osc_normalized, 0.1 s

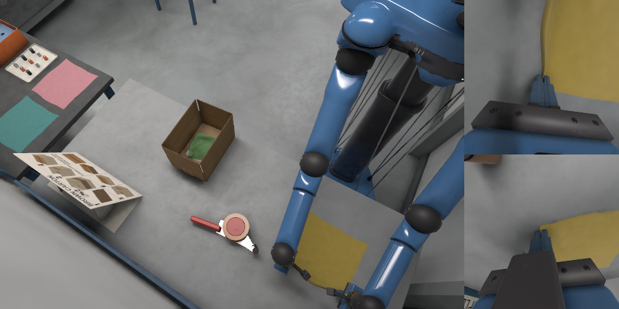R 645 -91 16, -7 17 -98, -100 0 7, 3. L 647 124 15, -7 -17 -98, -100 0 7, 3. Base. Camera 820 -169 1239, -34 -26 -90, -52 85 -5

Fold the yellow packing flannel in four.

[0.000, 0.000, 0.000, 0.000, 0.000, 0.000, 0.88, 0.000, 0.000, 0.000, 0.000, 0.000, 0.000, 0.89, 0.000, 0.000, 0.000]
